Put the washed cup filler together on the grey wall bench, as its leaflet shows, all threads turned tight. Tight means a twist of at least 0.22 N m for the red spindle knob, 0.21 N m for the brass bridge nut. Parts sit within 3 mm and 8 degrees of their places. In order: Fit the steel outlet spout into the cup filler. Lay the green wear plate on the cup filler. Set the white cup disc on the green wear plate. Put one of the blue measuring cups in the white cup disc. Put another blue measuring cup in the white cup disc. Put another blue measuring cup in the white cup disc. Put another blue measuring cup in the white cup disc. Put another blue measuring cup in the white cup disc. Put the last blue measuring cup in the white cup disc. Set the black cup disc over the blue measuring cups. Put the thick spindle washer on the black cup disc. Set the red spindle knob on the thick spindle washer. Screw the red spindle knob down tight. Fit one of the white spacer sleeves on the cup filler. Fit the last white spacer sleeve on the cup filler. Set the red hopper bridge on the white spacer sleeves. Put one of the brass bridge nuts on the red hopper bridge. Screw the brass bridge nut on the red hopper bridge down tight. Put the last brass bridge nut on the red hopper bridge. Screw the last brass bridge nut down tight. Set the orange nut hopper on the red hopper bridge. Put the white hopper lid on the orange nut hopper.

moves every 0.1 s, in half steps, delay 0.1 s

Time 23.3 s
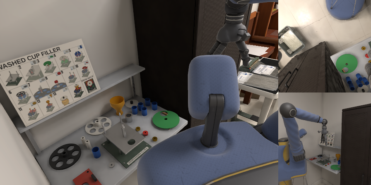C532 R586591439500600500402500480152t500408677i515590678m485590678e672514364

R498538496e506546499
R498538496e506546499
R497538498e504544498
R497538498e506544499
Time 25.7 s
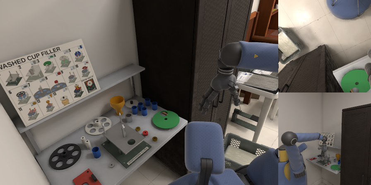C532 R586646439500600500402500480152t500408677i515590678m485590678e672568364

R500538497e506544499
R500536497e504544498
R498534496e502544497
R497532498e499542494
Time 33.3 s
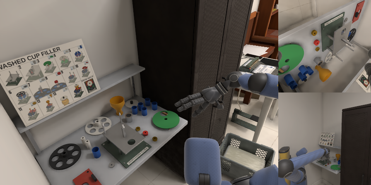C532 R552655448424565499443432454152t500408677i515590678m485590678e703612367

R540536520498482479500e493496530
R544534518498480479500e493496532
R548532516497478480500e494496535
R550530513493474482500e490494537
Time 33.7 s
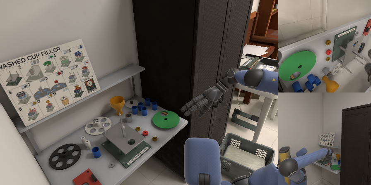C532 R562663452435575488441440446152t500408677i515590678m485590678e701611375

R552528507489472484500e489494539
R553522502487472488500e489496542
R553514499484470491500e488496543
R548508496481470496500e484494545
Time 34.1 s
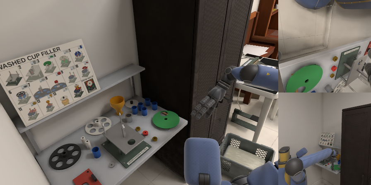C532 R575669453446578469447440440152t500408677i515590678m485590678e700611384

R545502493478472499500e485496546
R540500493476474505500e487500548
R536500489476476509500e489506549
R530498490476478512500e489508549
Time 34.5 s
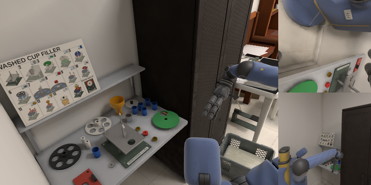C532 R585670452452570447462429441152t500408677i515590678m485590678e699614395

R526492492475482517500e490510547
R519488494476486519500e489508544
R515484496476488522500e487506540
R508482499478492523500e487502535
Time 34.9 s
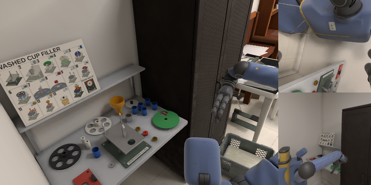C532 R591668450451552430479415452152t500408677i515590678m485590678e700620405

R505480504479496522500e486502532
R501480506481498523500e491504528
R500480507483500522500e495508526
R499482512486502522500e501514523
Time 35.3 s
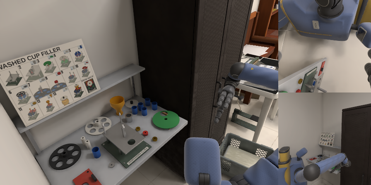C532 R593663452445531423496406465152t500408677i515590678m485590678e698623413

R499482512489504519500e503520520
R497484510490506517500e505522516
R497486510492506514500e505520516
R497488510493504512500
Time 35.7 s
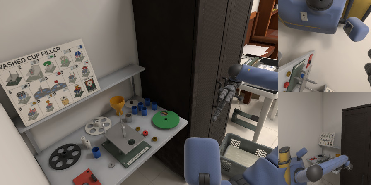C532 R593659455438516423509404473152t500408677i515590678m485590678e698625417

R498490506494504508500
R498496503496502505500
R497496500
hold
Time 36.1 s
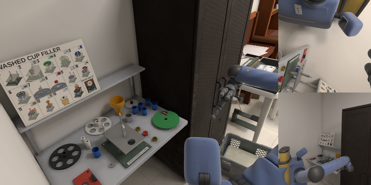C532 R593658457436510424514404476152t500408677i515590678m485590678e698626418

hold
hold
R498494496
R498486496e508500499
R498478496e507490500
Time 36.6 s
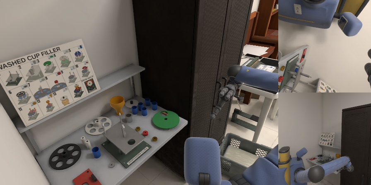C532 R593657457436510424514404476152t500408677i515590678m485590678e698626418

R497470498e507480500
R497464498e506474499
R498456499e507470498
R500450497e507468498
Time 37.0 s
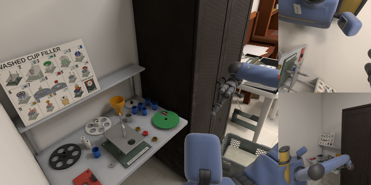C532 R592650457436510424514404476152t500408677i515590678m485590678e698619418

R498450496e507466498
R498452496e506466499
R497454498e506466499
R497458498e504468501
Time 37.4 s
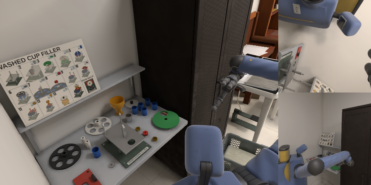C532 R593640457436510424514404476152t500408677i515590678m485590678e698609418

R497460498e506470499
R498460496e507472500
R498458496e507470500
R498458496e506466499
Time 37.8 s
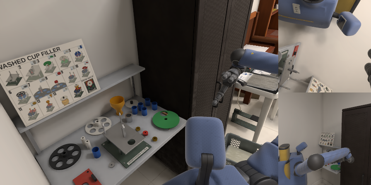C532 R593631457436510424514404476152t500408677i515590678m485590678e698601418

R497458498e506466499
R497458498e507468500
R497456498e507468500
R498456496e506468499
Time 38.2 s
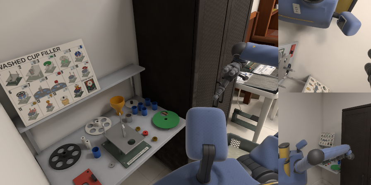C532 R593622457436510424514404476152t500408677i515590678m485590678e698591418

R498458496e507470498
R498460496e507472500
R497458498e507468500
R497458498e506468499
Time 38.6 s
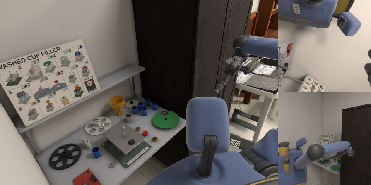C532 R593613457436510424514404476152t500408677i515590678m485590678e698583418

R498460496e506470499
R498458496e508470499
R498456496e507468500
R497454498e506466499
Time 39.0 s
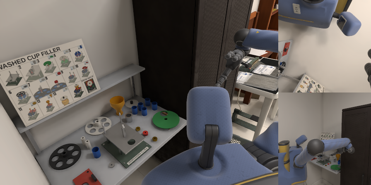C532 R593605457436510424514404476152t500408677i515590678m485590678e698574418

R497458498e506468499
R498460496e507472500
R498458496e507470500
R496456495e506468499
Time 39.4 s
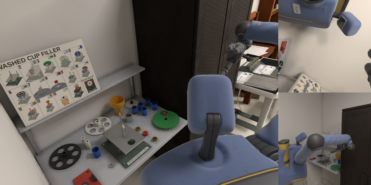C532 R593596457436510424514404476152t500408677i515590678m485590678e698565418

R495458496e506468499
R497460498e507472500
R498462496e507472500
R498468496e509472502
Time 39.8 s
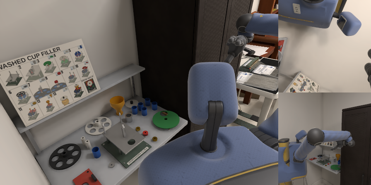C532 R593587457436510424514404476152t500408677i515590678m485590678e698556418

R498476496e508480503
R497484498e507492500
hold
hold
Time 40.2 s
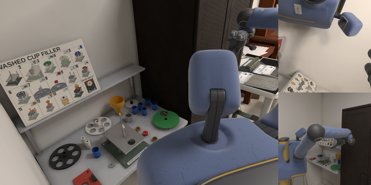C532 R593583457436510424514404476152t500408677i515590678m485590678e698552418

hold
R496496495
hold
hold
R499498494
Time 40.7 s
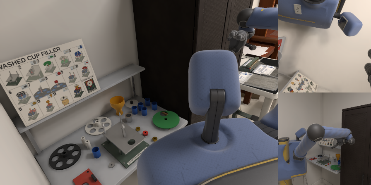C532 R593583457436510424514404476152t500408677i515590678m485590678e698552418

R501498496502502501500
R501498496
R502498494
R502500494
